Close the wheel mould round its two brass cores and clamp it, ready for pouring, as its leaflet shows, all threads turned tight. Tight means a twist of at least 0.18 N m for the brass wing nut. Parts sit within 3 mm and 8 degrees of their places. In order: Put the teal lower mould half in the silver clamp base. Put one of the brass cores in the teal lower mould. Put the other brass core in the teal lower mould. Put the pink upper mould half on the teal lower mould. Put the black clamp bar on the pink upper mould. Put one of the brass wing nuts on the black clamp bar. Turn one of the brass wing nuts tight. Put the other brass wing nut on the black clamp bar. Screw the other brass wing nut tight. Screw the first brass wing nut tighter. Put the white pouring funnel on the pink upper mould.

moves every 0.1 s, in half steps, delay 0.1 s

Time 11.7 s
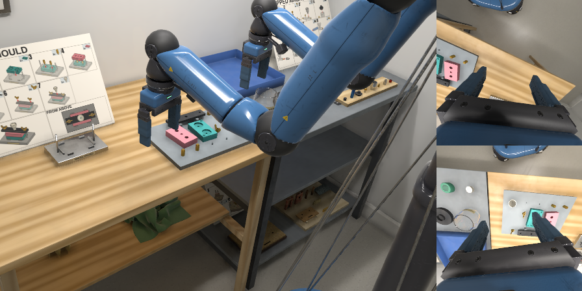C534 R543660580500600500442500419094e606625538 L478660494500600500442500419094e542624451

hold
R505500506500502500500
R514502515500504500500
R531506531500510500500
R552510550500520500500
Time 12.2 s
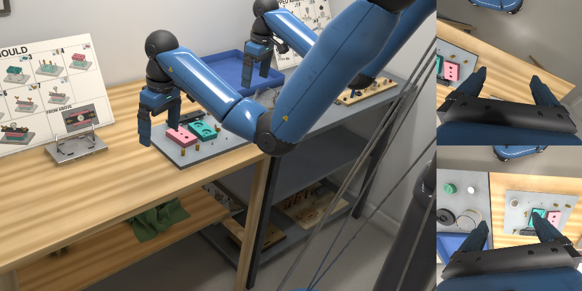C534 R546660584500600500438500421094e608625538 L478660494500600500442500419094e542624451

R562512561500526500500
R566514563500526500500
R558512558500524500500
R548510545502518499500
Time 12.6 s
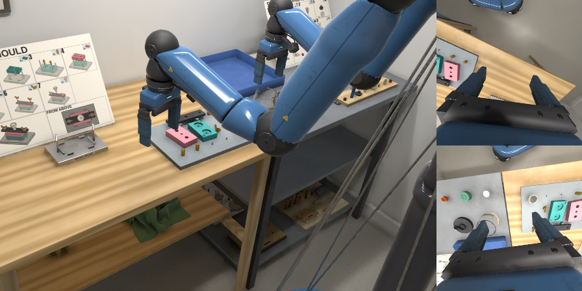C534 R560663597500600499424499435094e613625541 L478660494500600500442500419094e542624451

R532506533502512499500
R519504520500508500500
R510500511
hold
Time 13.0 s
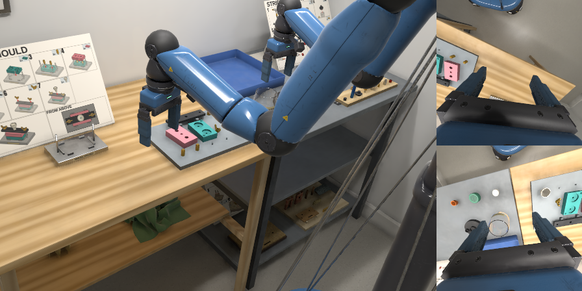C534 R565664602500600499420499440094e614625543 L478660494500600500442500419094e542624451

hold
hold
B502501497
B506503490
B511506481
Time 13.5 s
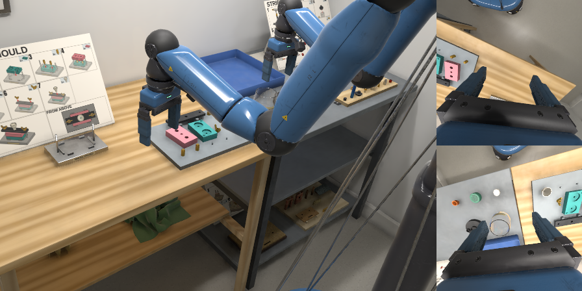C534 R566664603500600500419500441094e614625543 L478659496500600500441500420094e541624452

B517508472
B523511463
B527513456
B530514450
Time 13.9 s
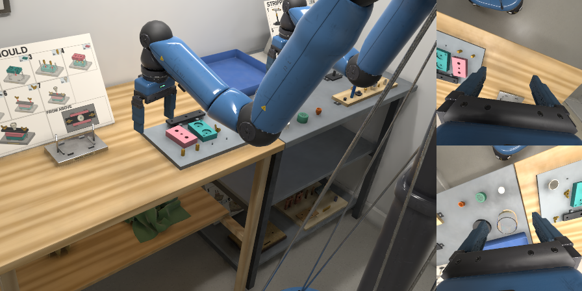C534 R571664610500600500413500450094e612625545 L471659513500600500432500427094e529624463

B532514447
B534515444
B534515444
B533515445
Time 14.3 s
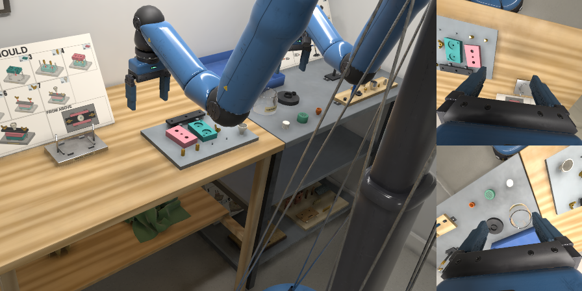C534 R580664619500600500406500465094e609625548 L465660540500600500421500439094e514624481

B530514449
B528513454
B524511460
B519509468
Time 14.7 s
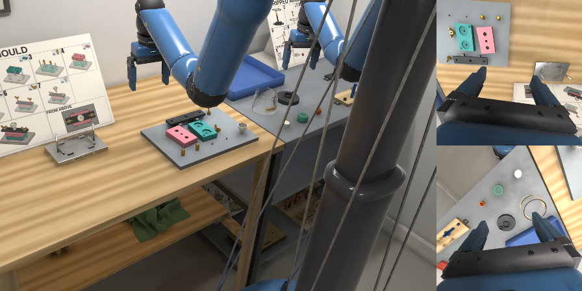C534 R589664626500600500402500479094e608625551 L464660565500600500413500451094e504624499

B514507476
B508504486
R503498496
hold
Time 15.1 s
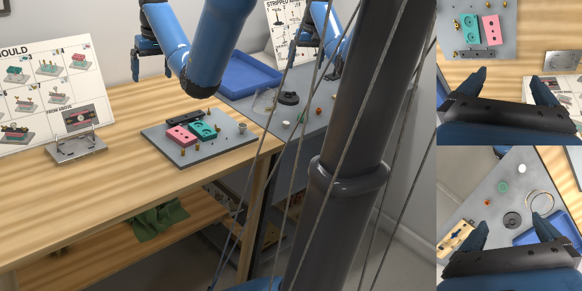C534 R592665628500600500401500484094e608625552 L465660573500600500410500455094e501624505

hold
hold
hold
hold
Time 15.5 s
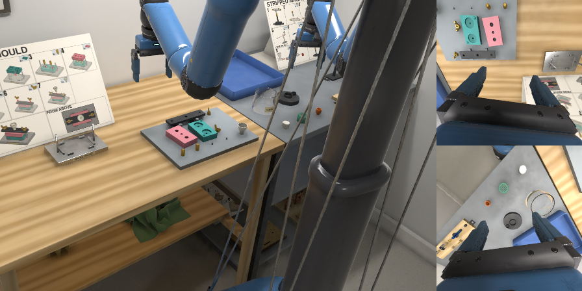C534 R592664628500600500401500484094e608625552 L465659572500600500410500455094e502624505

L508508503500500500474
L521516503500498500500
L542528503500496500500
L561540505500494500500
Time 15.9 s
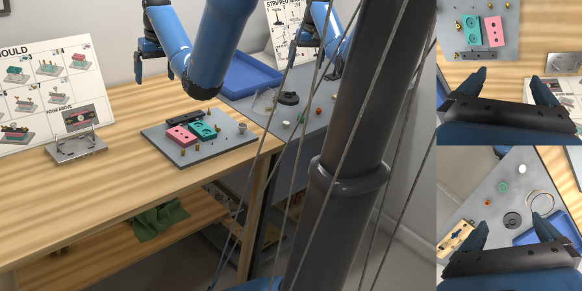C534 R592664628500600500401500484094e608625552 L470663573500600500411500454087e504625503

L574550510500492500500
L580556511500490500500
L580558511500490500500
L580558511502490499500
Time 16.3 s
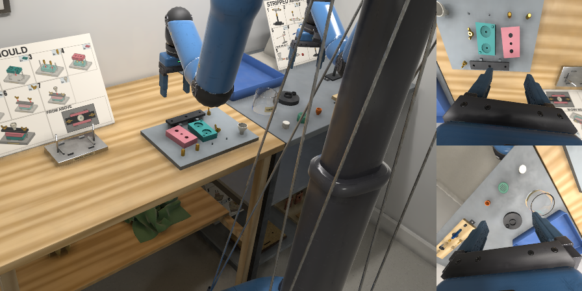C534 R592664628500600500401500484094e608625552 L487676575500600499415499448068e510627500

L572554510502492499500
L564550508502492499500
L550544506502494499500
L536536504500496500500
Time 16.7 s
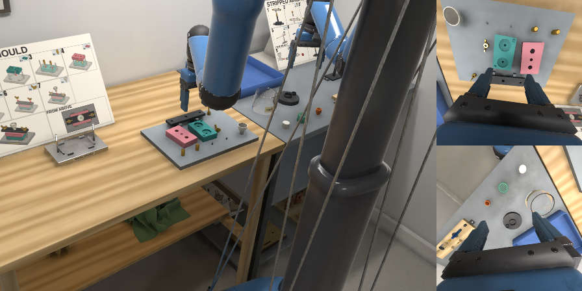C534 R592664628500600500401500484094e608625552 L501687577500600500418500443068e513627498

L521524503
L510514502
L503508501
hold
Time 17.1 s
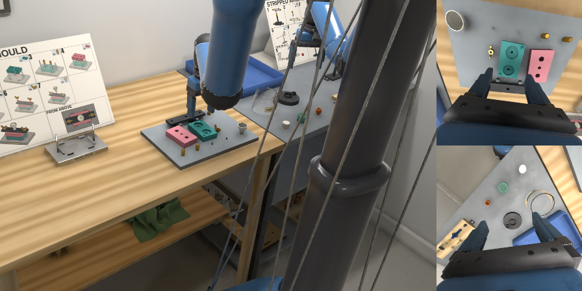C534 R592664628500600500401500484094e608625552 L504691578499600500418499442068e514627499

hold
L502498499
L502500499
L500510500
L500522500501498497500
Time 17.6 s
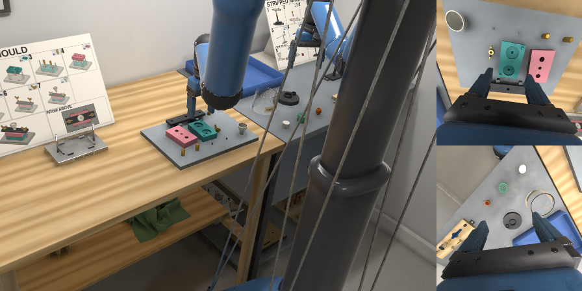C534 R592664628500600500401500484094e608625552 L504692578500600500418500442068e514627499

L500536500
L501546497500500500500
L501544497
L502536499
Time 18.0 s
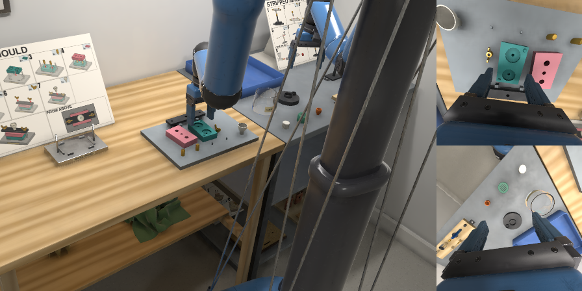C534 R592664628500600500401500484094e608625552 L504700578500600500419500442068e514627500

L500526500
L500518500
hold
hold
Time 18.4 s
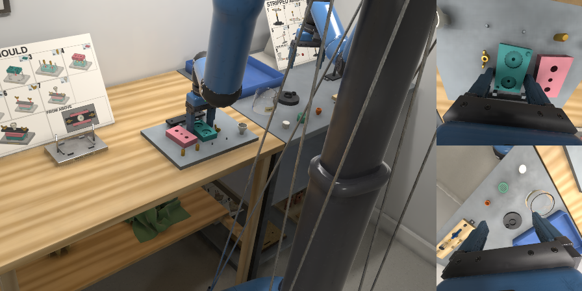C534 R592664628500600500401500484094e608625552 L504706578500600500419500442068e514626501

L500498500500500500460
L499500498500500500460
L500500500500500500460
hold
L500498500500500500460
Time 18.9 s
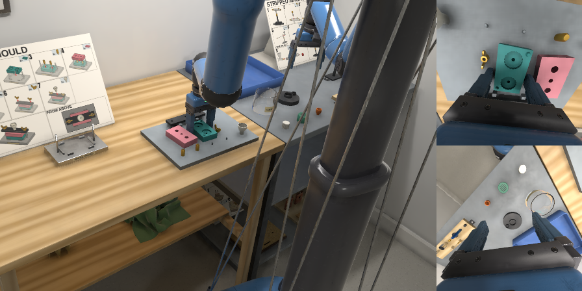C534 R592664628500600500401500484094e608625552 L504706578500600500419500442058e514626501

L500500500500500500490
L500500500500500500490
L502500499500500500490
hold
hold
L499500498
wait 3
L500486500500502500500
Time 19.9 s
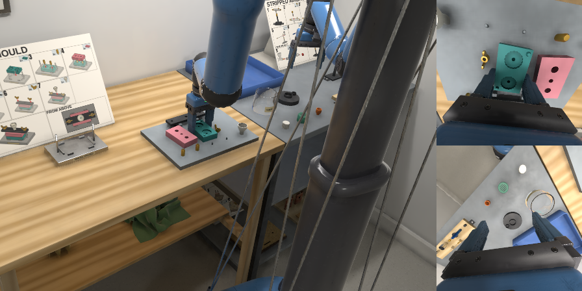C534 R592664628500600500401500484094e608625552 L504706578500600500419500442056e514626501

L496470497500506500500
L481448494500516500500
L461434486500528500500
L435440477500536500500
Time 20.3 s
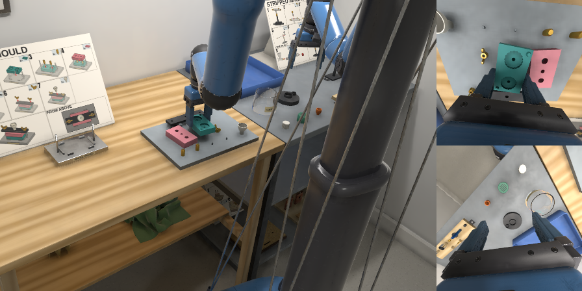C534 R592664628500600500401500484094e608625552 L500695576500600501412501452056e513627498

L412458468498542501500
L401476463498546501500
L396486463500548500500
L396492463501550502500
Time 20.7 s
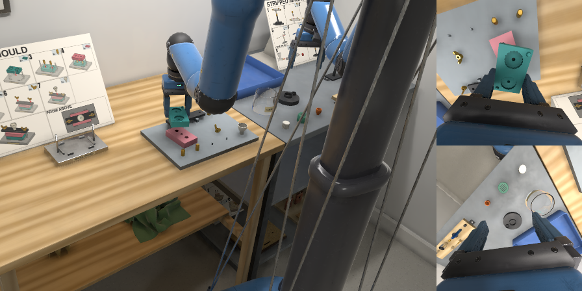C534 R592664628500600500401500484094e608625552 L479689568501600500401501485056e509628494

L396492463501550502500
L396490463499552503500
L394488464499552503500
L394490464498552501500
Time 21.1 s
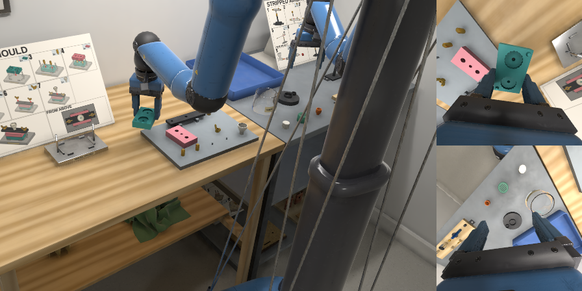C534 R592664628500600500401500484094e608625552 L457687560500600500403500524056e503627495

L393492462500550500500
L395490461501548502500
L398490462499546503500
L402492466499542503500
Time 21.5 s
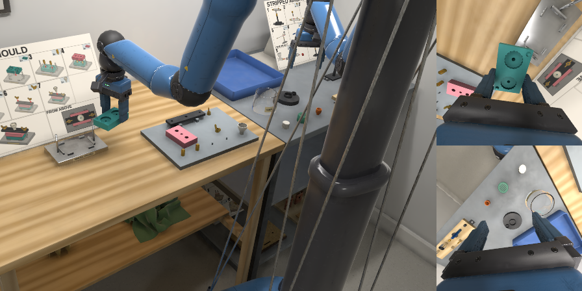C534 R592664628500600500401500484094e608625552 L434685551501600500419500558056e493624498

L410494469500536500500
L428498473500528500500
L445502481499520503500
L465506489499512503500
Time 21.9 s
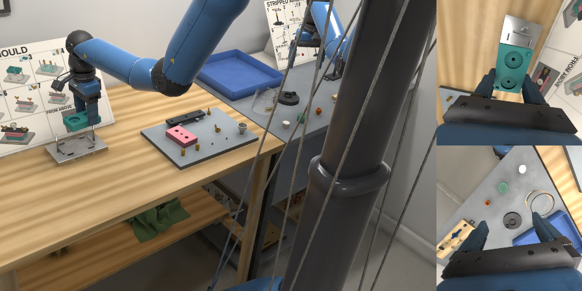C534 R592664628500600500401500484094e608625552 L417685545500600500434500575056e483620500

L483508493500506500500
L494504496500504500500
hold
L500498500
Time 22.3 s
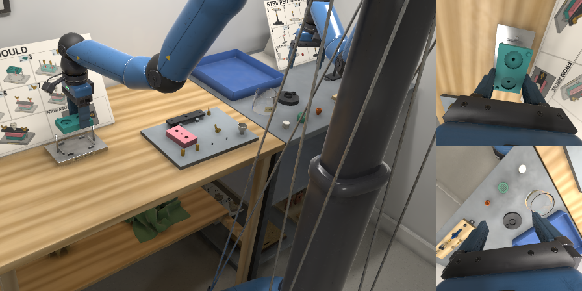C534 R592664628500600500401500484094e608625552 L415686544500600500436500577056e481619500

hold
L500500500
L501510502501498502500
L499520503
L498534501
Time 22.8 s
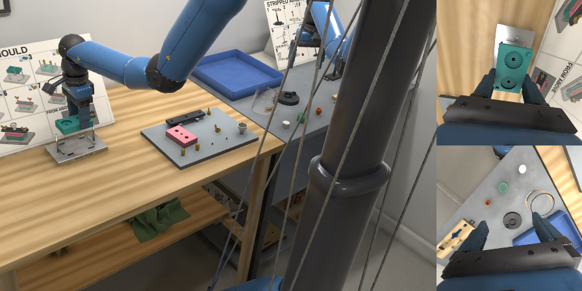C534 R592664628500600500401500484094e608625552 L415689544500600500436500577056e481619501

L498542501
L500546500
L500544500
L500534500
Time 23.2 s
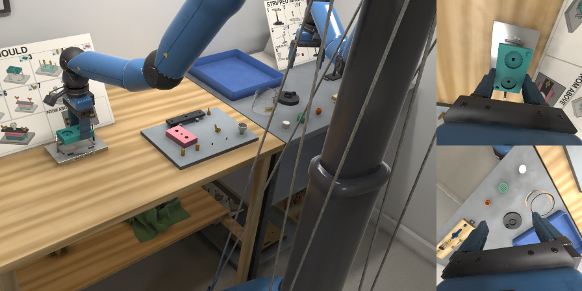C534 R592664628500600500401500484094e608625552 L415699545500600500436500577056e479617502

L500524500
L500518500
L502514499
L502512499
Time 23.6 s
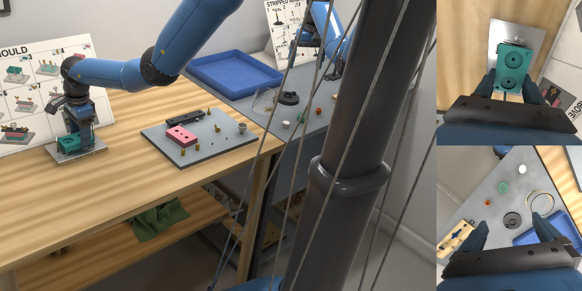C534 R592664628500600500401500484094e608625552 L415704545500600500436500577056e477616503

L500510500
hold
hold
L500502500500498500500
hold
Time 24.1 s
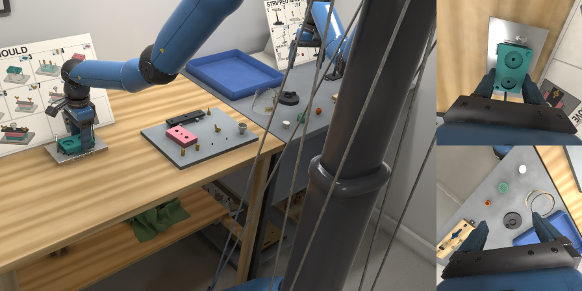C534 R592664628500600500401500484094e608625552 L415705545500600500435500576056e476616504

hold
L500500500500500500500
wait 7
L500498500500500500512
L500500500
hold
hold
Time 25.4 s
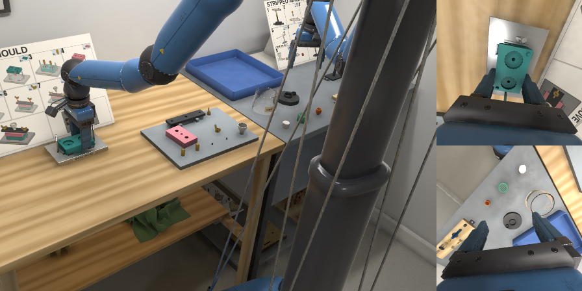C534 R592664628500600500401500484094e608625552 L415705545500600500435500576062e476616504

hold
hold
L500488500
L500474500
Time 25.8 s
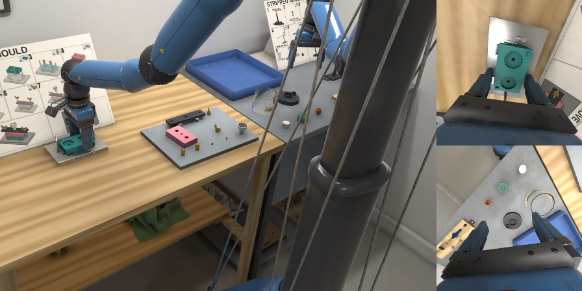C534 R592664628500600500401500484094e608625552 L415704545500600500435500576068e477616503

L500454500
L505440502500500500464
L525442505500506500500
L550454511500512500500
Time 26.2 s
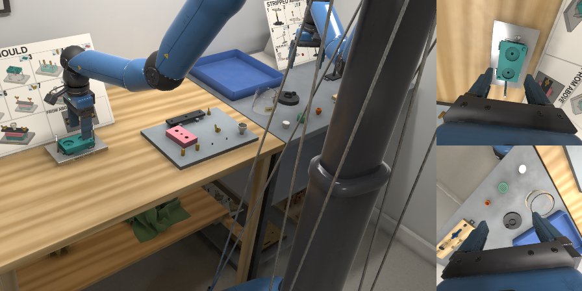C534 R592664628500600500401500484094e608625552 L417693545500600500437500577068e482620501

L577474519500516500500
L595492524499520498500
L605502521499522498500
L607504516500524500500
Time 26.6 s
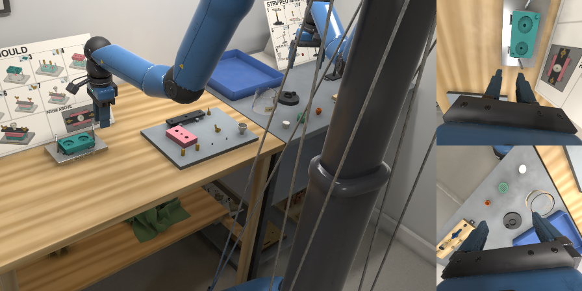C534 R592664628500600500401500484094e608625552 L436689550500600500449500586032e495625496

L605504508500526500500
L606502500499526498500
L605502494499524498500
L604504488502524499500
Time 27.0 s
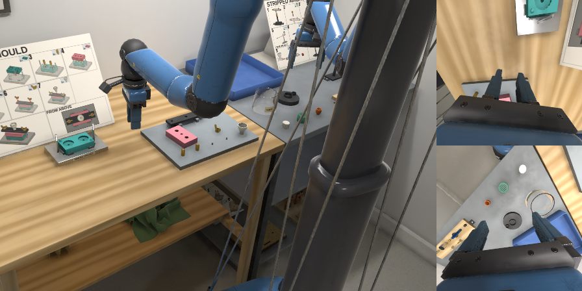C534 R592664628500600500401500484094e608625552 L460690551499600500466500594032e509629487

L605504481502524499500
L602502475499524498500
L593504471499522498500
L580506468501518497500
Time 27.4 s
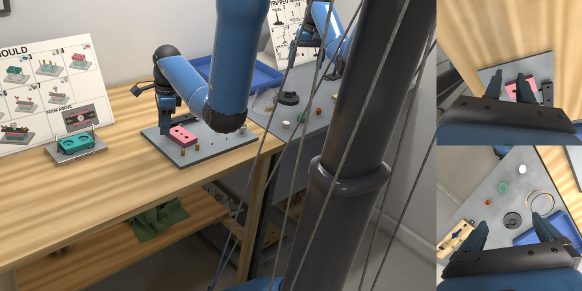C534 R592664628500600500401500484094e608625552 L482690546499600500483500599032e518630474

L562514473501512497500
L544522480500508500500
L523522488500506500500
L509516495499504498500
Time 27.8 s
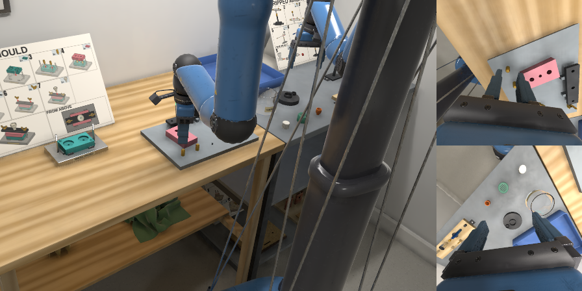C534 R592664628500600500401500484094e608625552 L492694541499600500491500600032e520629467

L503510501
hold
hold
hold
L501510497
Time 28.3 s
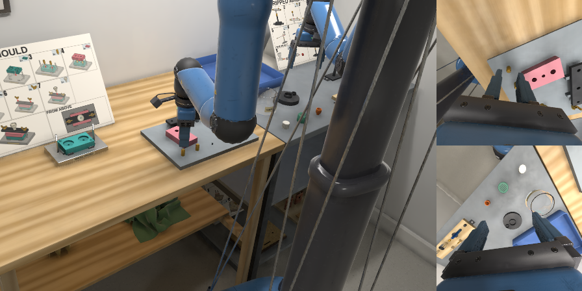C534 R592664628500600500401500484094e608625552 L492696542500600500491500600032e520629467

L501522497
L499532498
L500536500
L500528500
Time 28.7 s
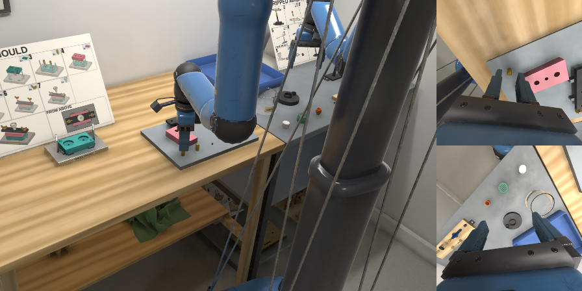C534 R592664628500600500401500484094e608625552 L492701541500600500491500600032e520629468

L500518500
hold
hold
L500500500503502501468
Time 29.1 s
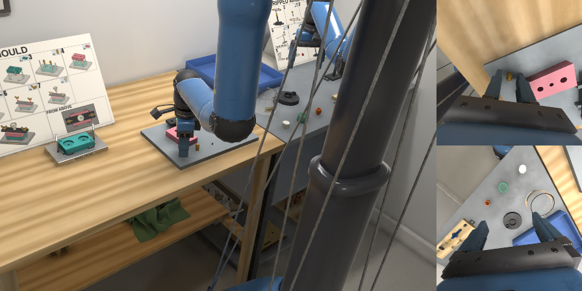C534 R592664628500600500401500484094e608625552 L493705541500600500491500600032e520629468

hold
L500500500500500500500
hold
hold
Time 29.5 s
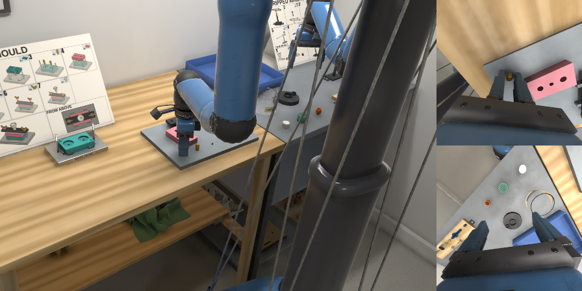C534 R592664628500600500401500484094e608625552 L493705541500600500492500600011e520629468

hold
hold
hold
L500486500
L495470498
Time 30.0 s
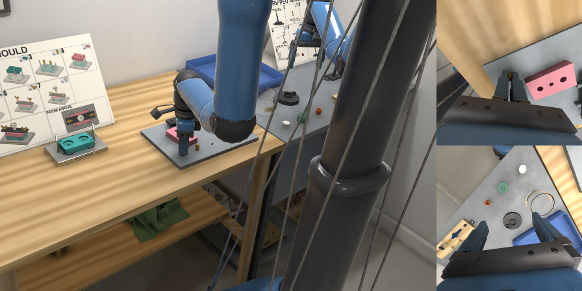C534 R592664628500600500401500484094e608625552 L492703541500600500492500600010e520629468

L472458498
L445454498
L419464499499502498500
L400480497498504501500
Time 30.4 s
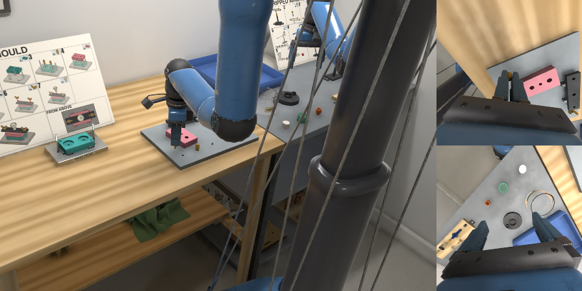C534 R592664628500600500401500484094e608625552 L481695541501600501493499600010e520629471

L391492497
L389496498498502501500
L391498497500504500500
L391498497
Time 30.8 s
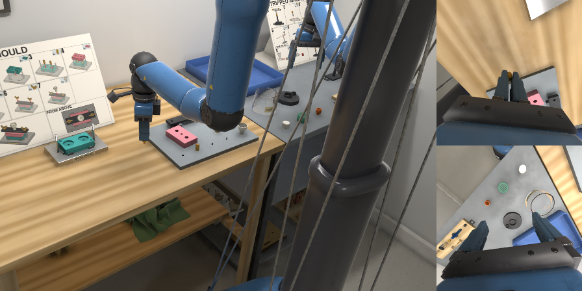C534 R592664628500600500401500484094e608625552 L457693540501600500495500600010e512629482

L391496497499504503500
L389496498
L390498500
L392498499501502502500
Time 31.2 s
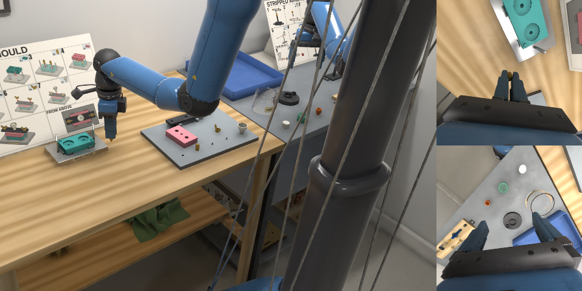C534 R592664628500600500401500484094e608625552 L433693539501600500497500600010e496626492

L398498498501504502500
L407500498
L425502498498502501500
L443506498
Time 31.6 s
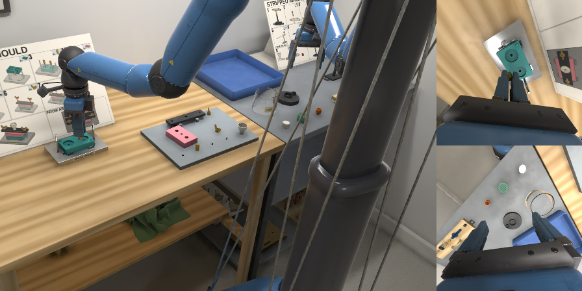C534 R592664628500600500401500484094e608625552 L412693538501600500499500600010e480619499

L464508500
L482508500501500502500
hold
L500500500
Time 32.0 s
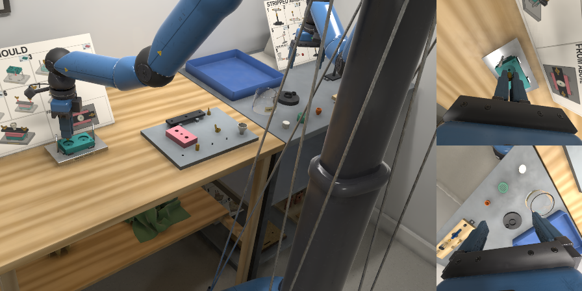C534 R592664628500600500401500484094e608625552 L407695538500600500499500600010e475616500

hold
hold
L500500500
L500504500
L502508499
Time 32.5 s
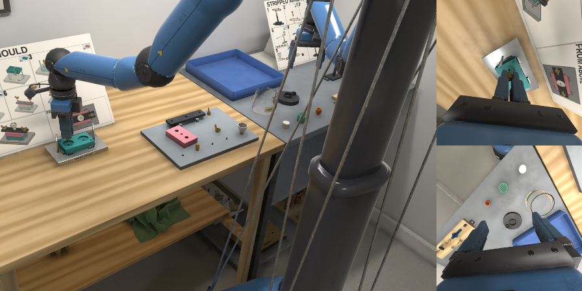C534 R592664628500600500401500484094e608625552 L407695538500600500500500600010e475616500

L502510499
L500510500
L500508500
L500508500
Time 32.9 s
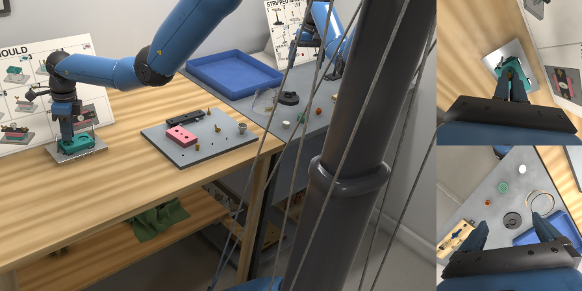C534 R592664628500600500401500484094e608625552 L407698538500600500500500600010e474615501

L500510500
L499510498
L499508498
L500508500
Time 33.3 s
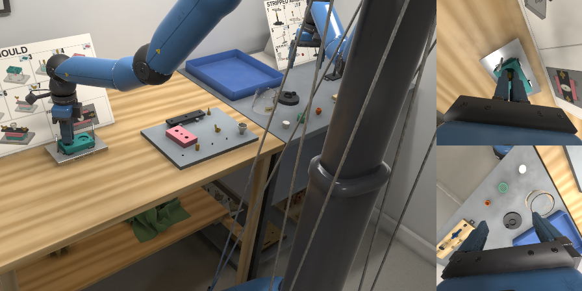C534 R592664628500600500401500484094e608625552 L407700538500600500499500600010e473615501

hold
L500500500
hold
hold
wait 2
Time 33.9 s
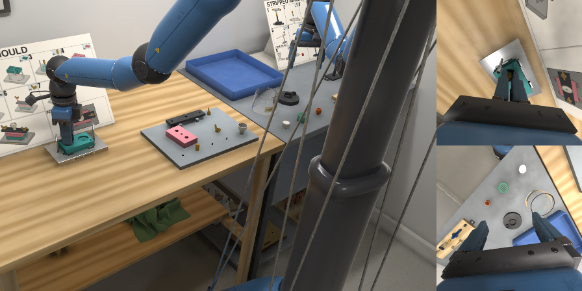C534 R592664628500600500401500484094e608625552 L407701538500600500499500600010e473615501

hold
L500500500500500500510
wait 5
L502498499
hold
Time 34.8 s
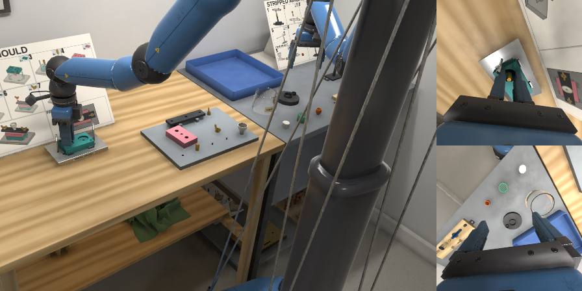C534 R592664628500600500401500484094e608625552 L407701538500600500500500600020e473615501

hold
L500486500
L504472500500502500511
L526464503502504499500
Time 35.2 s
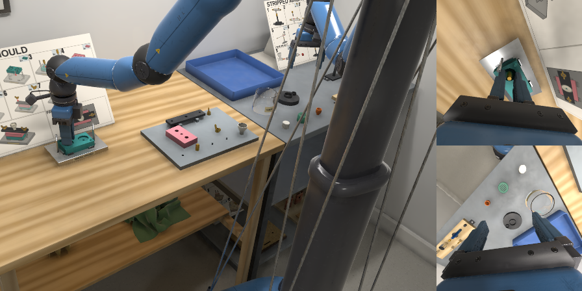C534 R592664628500600500401500484094e608625552 L407698538500600500500500600020e475616500

L553460507502506499500
L582470508500510500500
L602486511500512500500
L609496512499514498500
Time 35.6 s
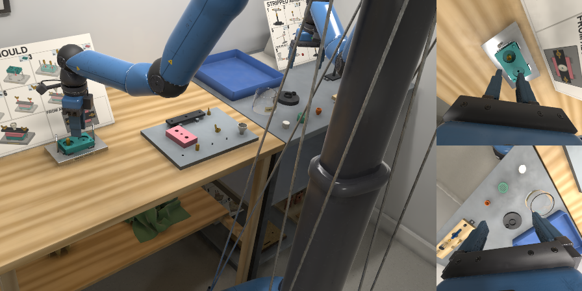C534 R592664628500600500401500484094e608625552 L421691540500600501506499600031e490624495

L609500512499516498500
L609502512500516500500
L609502512500516500500
L611502511499516498500
